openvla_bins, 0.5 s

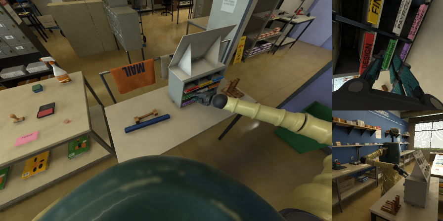R 219 -106 853, -40 -23 89, 26 90 36, 24. Base. Head 8 51. Camera 766, 0 -62 -78

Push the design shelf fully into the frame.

119 92 105 87 147 114 54 128 128 128 128 128
